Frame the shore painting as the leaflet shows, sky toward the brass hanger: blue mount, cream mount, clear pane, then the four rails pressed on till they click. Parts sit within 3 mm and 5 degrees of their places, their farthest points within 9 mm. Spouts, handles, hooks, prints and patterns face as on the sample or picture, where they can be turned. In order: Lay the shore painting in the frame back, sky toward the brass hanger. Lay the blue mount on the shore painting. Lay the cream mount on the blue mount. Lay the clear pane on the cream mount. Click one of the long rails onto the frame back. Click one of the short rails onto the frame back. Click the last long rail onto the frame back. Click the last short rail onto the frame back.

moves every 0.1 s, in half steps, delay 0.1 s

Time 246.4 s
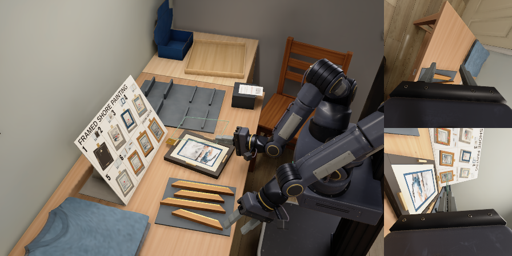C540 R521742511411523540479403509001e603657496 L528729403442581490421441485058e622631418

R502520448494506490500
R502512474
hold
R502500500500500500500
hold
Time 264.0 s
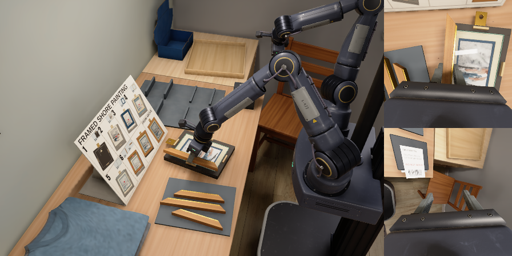C540 R589704622503581558503442581076e660628580 L497757503472595513543500590024e570647499

hold
hold
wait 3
L500506500
L500514500
L500520498
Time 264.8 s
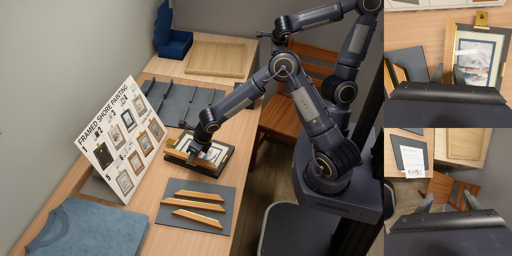C540 R589704622503581558503442581076e660628580 L496758503472595513543500590024e569648499

L502520498
L504518500
L502514500
L500510498
L500508498
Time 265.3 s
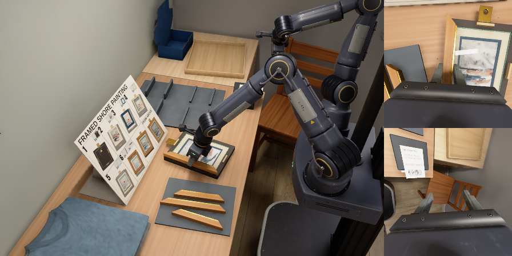C540 R589704622503581558503442581076e660628580 L497763503473595513543500590024e567650499

hold
hold
L498510498
L498518498
L498522498
L496526498
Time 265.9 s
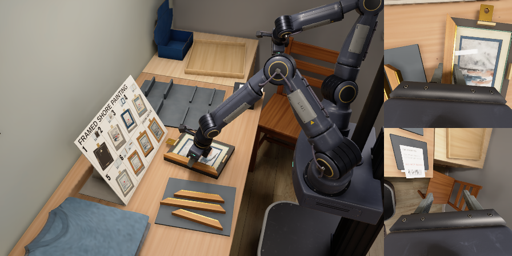C540 R589703622503581558504442581076e660628580 L497763503472595514543500590024e566651498

R498500498
L496524498
L498514498
L500504496
L500502496
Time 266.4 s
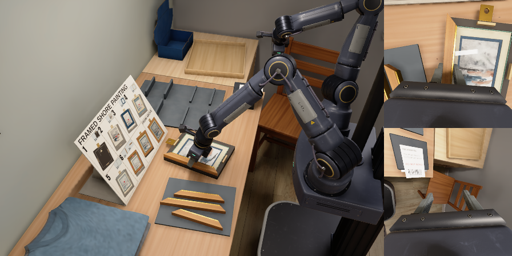C540 R589704622503581558503442581076e660628580 L497763503472595514543500590024e567651498

hold
hold
hold
L500498498
L500496498
hold
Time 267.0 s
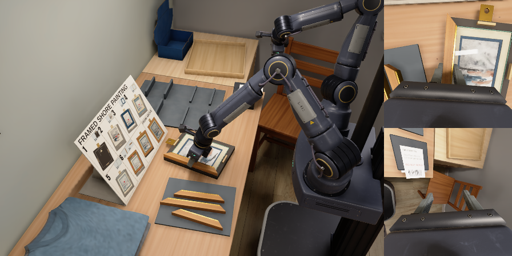C540 R589704622503581558503442581076e660628580 L496763503472595514543500590024e567650498

hold
L500496498498500500510
hold
hold
hold
hold
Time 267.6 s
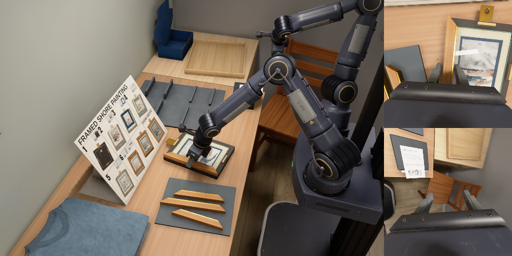C540 R589704622503581558503442581076e660628580 L496763503472595513543501590034e567650499

hold
L502490496
L504472492
L506460474
L510460448500498498500
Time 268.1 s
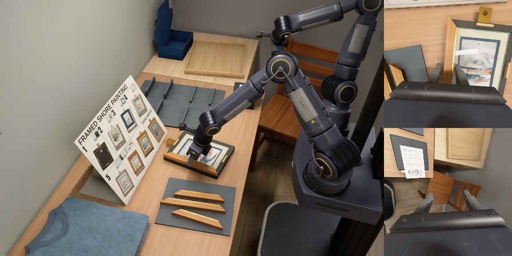C540 R589704622503581558503442581076e660628580 L497758501472595513543501590034e570648498

L515468418500496496500
L519482392500496496500
L521494374500496498500
L521502366502494498500
L519506368502494498500
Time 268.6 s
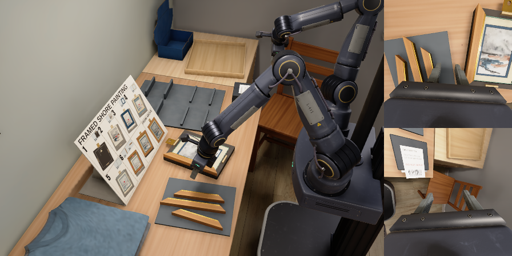C540 R589704622503581558503442581076e660628580 L501754474474596512540499592034e567640480

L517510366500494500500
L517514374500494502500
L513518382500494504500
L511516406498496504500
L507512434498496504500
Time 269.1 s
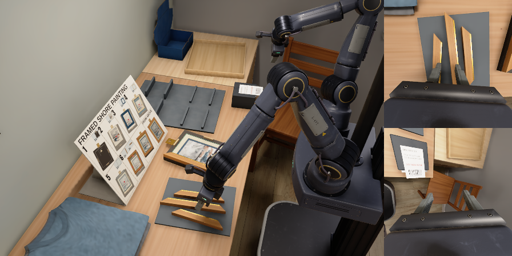C540 R589704622503581558503442581076e660628580 L505758442472595511535500594034e562639458

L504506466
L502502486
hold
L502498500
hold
